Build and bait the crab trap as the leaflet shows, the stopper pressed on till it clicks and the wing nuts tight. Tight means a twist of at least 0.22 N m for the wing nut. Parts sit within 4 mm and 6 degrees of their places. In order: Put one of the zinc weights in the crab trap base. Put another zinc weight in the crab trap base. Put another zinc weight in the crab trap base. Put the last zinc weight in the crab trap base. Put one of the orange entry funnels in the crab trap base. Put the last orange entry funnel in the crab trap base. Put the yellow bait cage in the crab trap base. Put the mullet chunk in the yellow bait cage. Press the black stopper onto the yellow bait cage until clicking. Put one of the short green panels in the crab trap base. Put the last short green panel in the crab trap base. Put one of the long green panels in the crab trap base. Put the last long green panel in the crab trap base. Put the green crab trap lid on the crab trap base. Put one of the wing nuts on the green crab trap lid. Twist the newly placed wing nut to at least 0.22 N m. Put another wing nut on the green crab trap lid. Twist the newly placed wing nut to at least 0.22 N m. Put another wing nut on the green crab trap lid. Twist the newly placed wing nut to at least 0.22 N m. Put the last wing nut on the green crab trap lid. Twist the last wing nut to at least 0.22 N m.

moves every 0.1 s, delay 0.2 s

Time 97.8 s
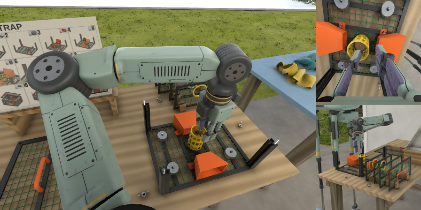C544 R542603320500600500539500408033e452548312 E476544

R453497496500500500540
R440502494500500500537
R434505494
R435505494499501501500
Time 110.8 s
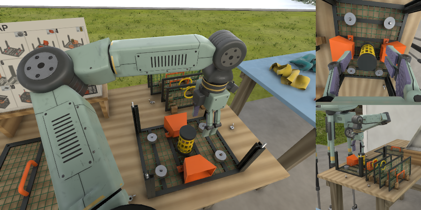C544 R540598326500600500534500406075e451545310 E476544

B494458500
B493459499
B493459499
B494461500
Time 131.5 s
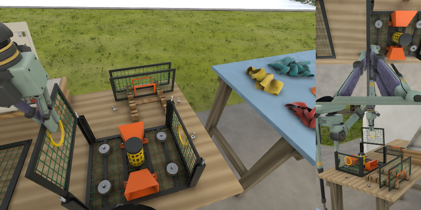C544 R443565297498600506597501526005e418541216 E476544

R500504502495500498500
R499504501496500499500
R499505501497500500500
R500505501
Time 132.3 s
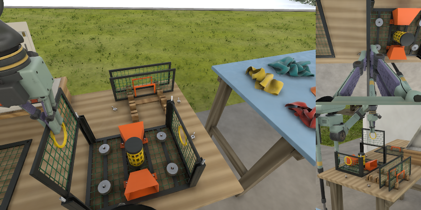C544 R443569299499600500597501526005e417541219 E476544

hold
R500504500
R500516500
R499528501
R499535500
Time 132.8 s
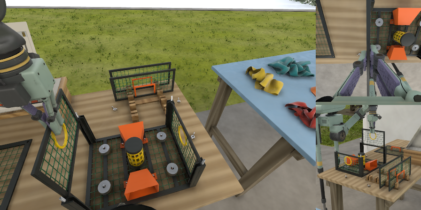C544 R443570299499600500597501526005e417541219 E476544

R500538500
R500539500
R500537500
R500534499
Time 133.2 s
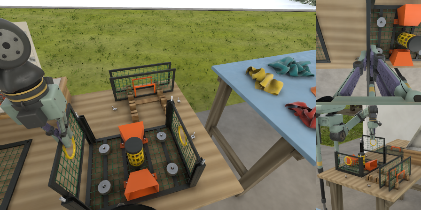C544 R442586299499600500597501526005e415548218 E476544

R500528500
R500521500
R500515500
R500507500
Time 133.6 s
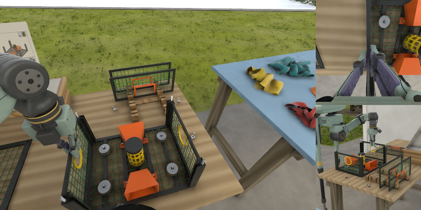C544 R442600300499600500597501526005e413555216 E476544

R500501500
hold
hold
R500500500500500500518
hold
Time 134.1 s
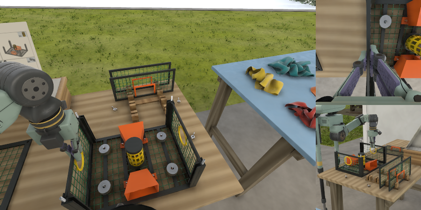C544 R442603299499600500597501526005e412557216 E476544

hold
hold
hold
hold
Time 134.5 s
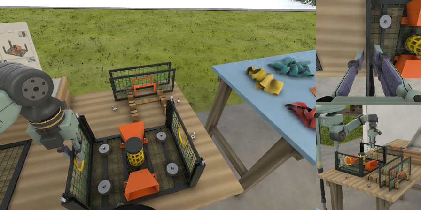C544 R442603299499600500597501526024e412557216 E476544

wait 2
R500484500
R500469500
R500466500
R500473500500500499500
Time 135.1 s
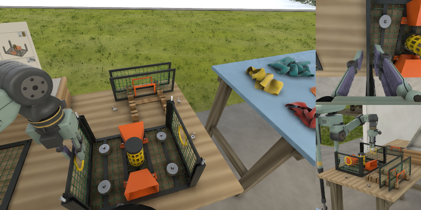C544 R442600299499600500597501526024e413555216 E476544

R500484500
hold
hold
hold
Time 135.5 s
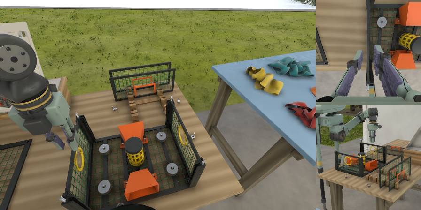C544 R442589299500600500597500526024e414550217 E476544

B504500495
B515500481
B528499465
B537498455
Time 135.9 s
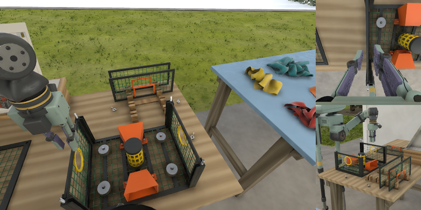C544 R442588300500600500597500526024e414550216 E476544

B536498456
B525499469
hold
hold
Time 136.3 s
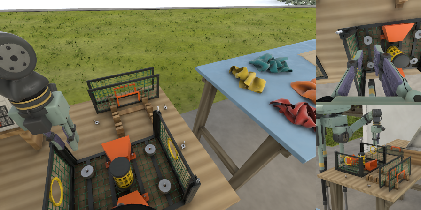C545 R443589299500600500597500526024e414550213 E476544

hold
hold
hold
hold
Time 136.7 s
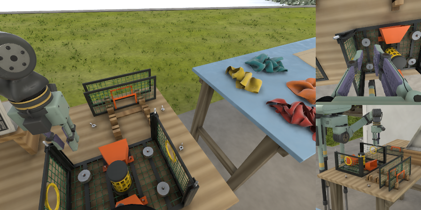C544 R442588299500600500597500526024e414550217 E476544

R504499516500507500512
R509498533500514501500
R513497546500521501500
R514496551500525501500
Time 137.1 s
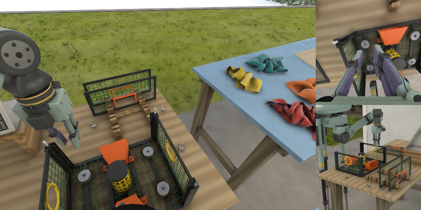C544 R444588304500600500598500519024e413550220 E476544

R515496554500528501500
R514496554501529502500
R514496553502529502500
R515496553502529501500
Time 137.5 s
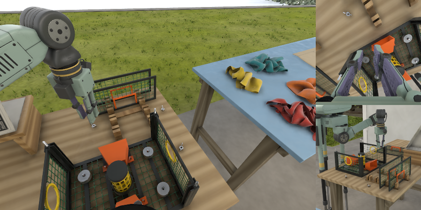C544 R450587326499600499598501481025e412548245 E476544

R515497554501529501500
R514497555501530501500
R514496554502529501500
R514496554503529501500
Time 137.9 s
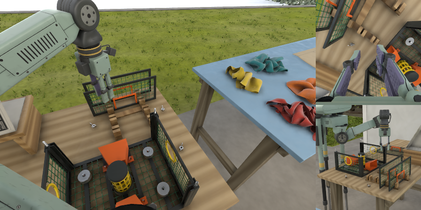C544 R456585349497600501581503441036e416549269 E476544

R514497553502527501500
R513500547502523501500
R509504534502516501500
R505508521502509501500
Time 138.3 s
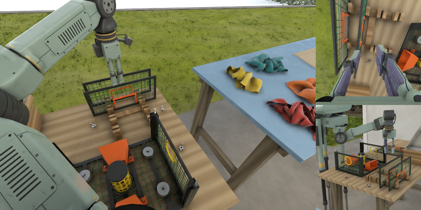C544 R462583372498600503551504414036e427550289 E476544

R502506510502504500500
R500503504501501500500
hold
hold
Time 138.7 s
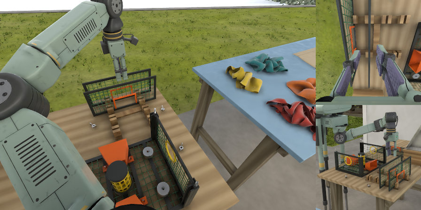C544 R464586380498600505540505408036e432552297 E476544

R499517500
R499534500499500499500
R499539500
R499533500
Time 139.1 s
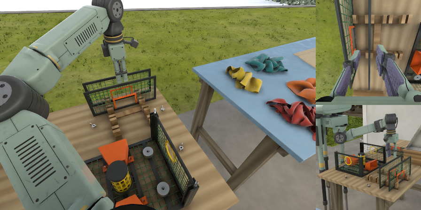C544 R464591380498600505540505408036e432553297 E476544

R500519499
hold
R500500500
hold
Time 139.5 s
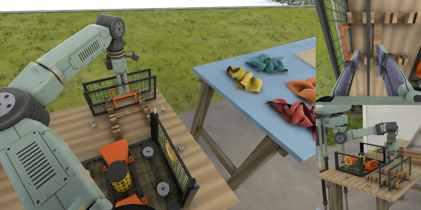C544 R464602380498600504540504408036e429560297 E476544

R500500500500500500464
hold
hold
hold
hold
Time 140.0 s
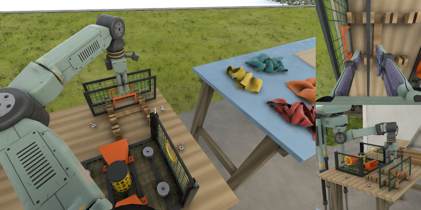C544 R464602380498600504540504409029e429560297 E476544

hold
hold
hold
hold
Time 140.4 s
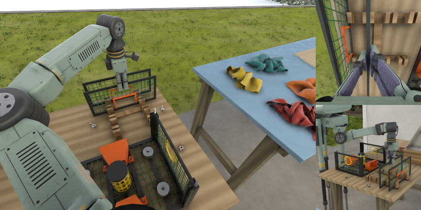C544 R464602380498600504540504409005e429560297 E476544

hold
hold
hold
R500482500
R500464497
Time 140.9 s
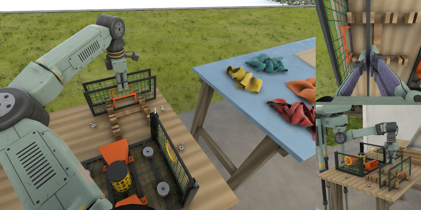C544 R464602380498600504540504409005e429560297 E476544

R499454482
R499455466
R498459453499500499500
R497461445e483486466
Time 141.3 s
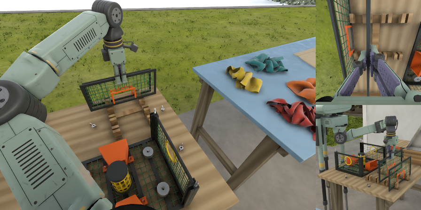C544 R463590377498600504540504408005e429554295 E476544

R497464443498500499500e484487464
R497464443e489474456
R497464442498500500500e492471453
R497465441497501500500e493479456
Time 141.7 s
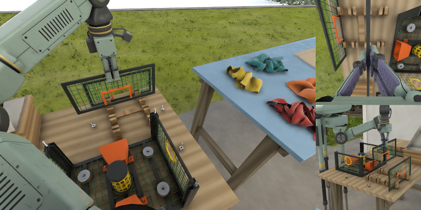C544 R463573355499600504540504408005e423547280 E476544

R497471444
R498477448498500499500
R498490460
R499503475
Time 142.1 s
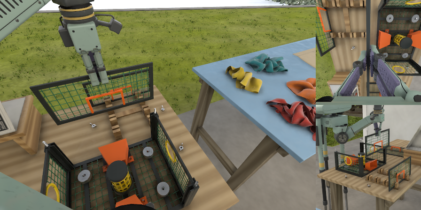C544 R462559331499600502539502408005e419538261 E476544

R499507489
hold
hold
hold
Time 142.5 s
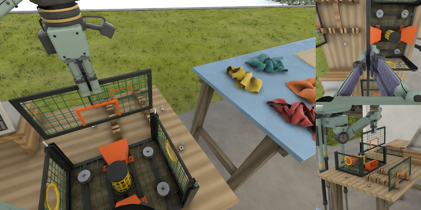C544 R461558319500600501539501408005e417539252 E476544

R500501500
R500503499500500499500
R501505499
R500505499500500498500
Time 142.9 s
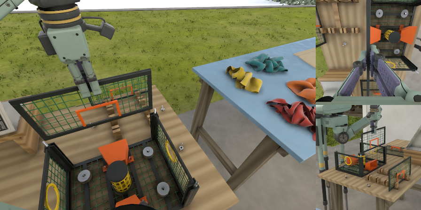C544 R461559319500600501539501408005e416539252 E476544

R499504500
R499504500500500498500
R501505500
R502505500
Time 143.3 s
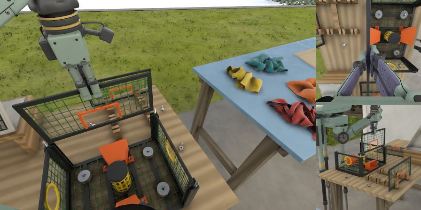C544 R461561319502600501539500408005e415541252 E476544

R501504500
R500504500
R500505500
R499504500
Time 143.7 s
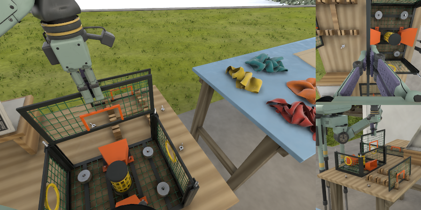C544 R461563319503600501539499408005e415543251 E476544

R497503499501500499500e499500493
R495502498e499499489
R496502498501500499500e500498490
R500500501499500501500e500501504
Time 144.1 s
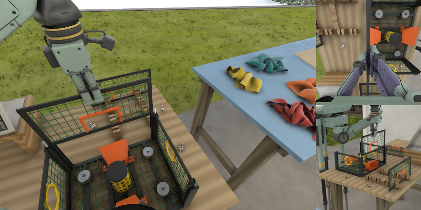C544 R461565319503600501539500408005e414543251 E476544

R501501501499500501500
R500500500
hold
hold
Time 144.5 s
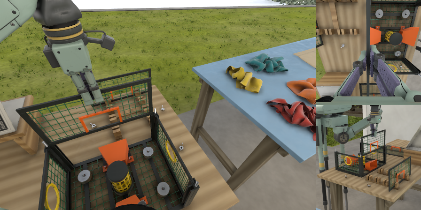C544 R461565319502600500539500408005e415543250 E476544

hold
R500490500
R501481500
R502480501500500501500
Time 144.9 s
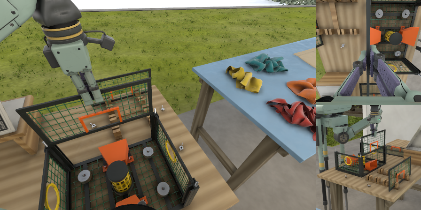C544 R461564319502600501539500408005e415543250 E476544

R503483502500500502500
R503489502500500502500
hold
R500500500
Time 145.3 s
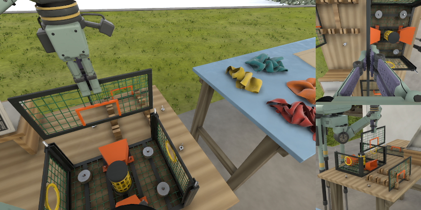C544 R462556319501600501539500408005e417538252 E476544

hold
hold
R500502500
R500504500
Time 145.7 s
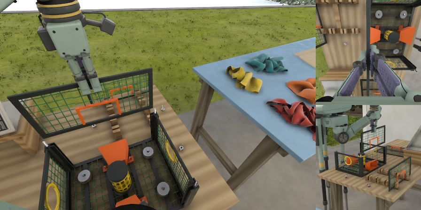C544 R462556319500600501539500408005e417538252 E476544

R500505500
R500505500
R500505500
R500505500
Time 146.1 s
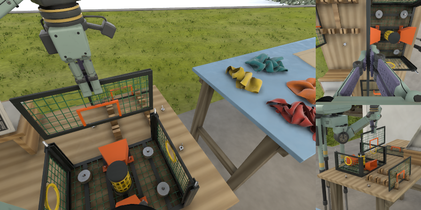C544 R462558319500600501539500408005e417538252 E476544

R500505501
R501505501499499501500
R501505500499499502500
R499504499
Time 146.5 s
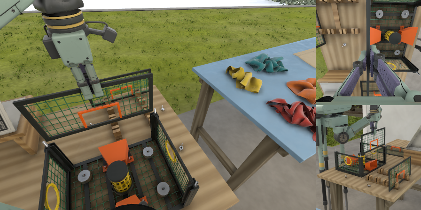C544 R462561320500600501539500408005e416540252 E476544

R498504499
R499505499
R500505500
R500504500
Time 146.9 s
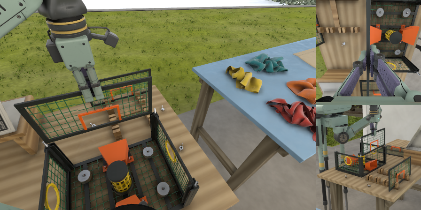C544 R462563319498600500540500408005e416540252 E476544

R501503501
R503502502
R505501502
R504502501
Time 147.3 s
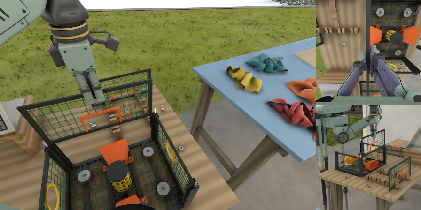C544 R462565320499600500540500408005e416541252 E476544

R501503500501500499500
R499504500501500497500
R498504499501500496500
R499505499
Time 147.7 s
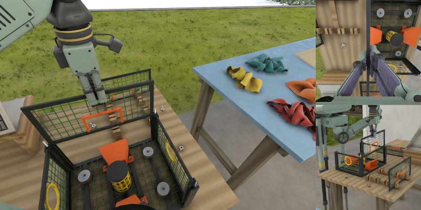C544 R463566320498600500540501408005e416541253 E476544

R499505499501500498500
R498504499
R498503500
hold
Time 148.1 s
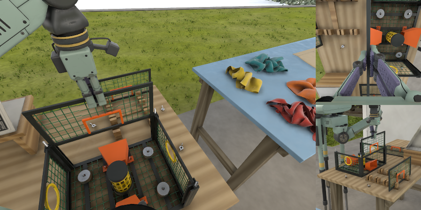C544 R462568319501600501540501408005e414544251 E476544

R500500500
hold
hold
R500508500
R500521500
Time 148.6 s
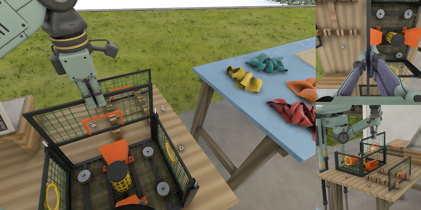C544 R461569319502600501540500408005e414545251 E476544

R499532500e496507490
R500536500e498500485
R500538499e497505488
R500538499e495513494
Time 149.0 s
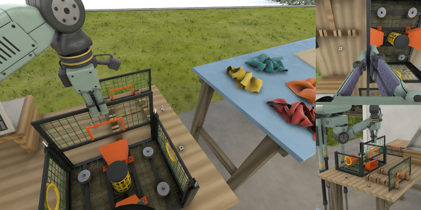C544 R461579319502600501540500408005e412547249 E476544

R500536500
R500530500
R500525499
R500519500
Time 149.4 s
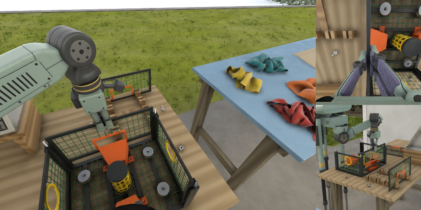C544 R461596319502600501540500408005e411552246 E476544

R500511500
R500504500
hold
hold
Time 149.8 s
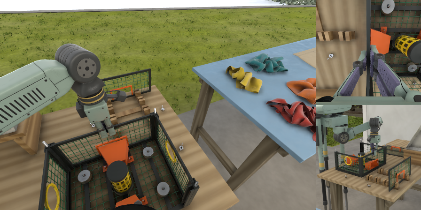C544 R461603319502600501540500408005e409556245 E476544

R500501500500500500518
hold
hold
hold
hold
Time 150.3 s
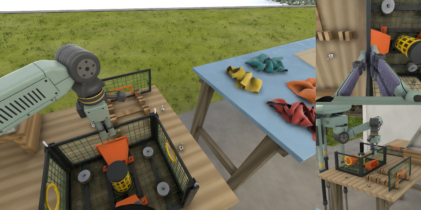C544 R461603319502600501540500408009e409556245 E476544

hold
hold
hold
R500483501
R500468506500500500512
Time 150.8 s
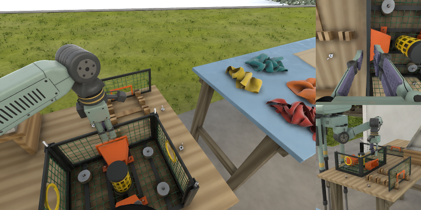C544 R461603319502600501540500408024e409556245 E476544

R499466524
R498474542
R497483555500500501500
R497492558
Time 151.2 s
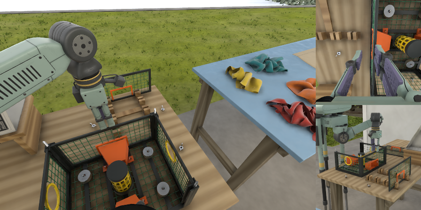C544 R461591326502600501540501408031e411551249 E476544

R497495560
R496495561501500501500
R496496560501500502500
R497496560502500502500
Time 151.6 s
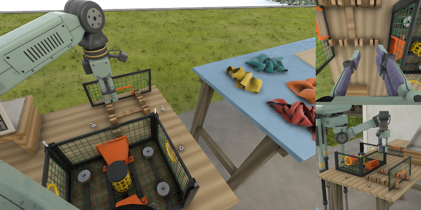C544 R460587351501600501540500408036e418547270 E476544

R497496562
R496496559
R497497555
R497499551502499502500
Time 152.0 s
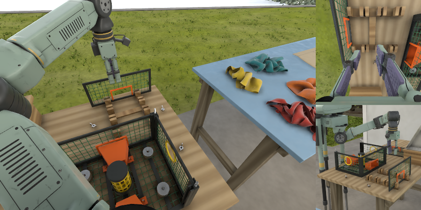C544 R458585377500600501539501408036e429547291 E476544

R498504537
R499508523
R498507510
hold
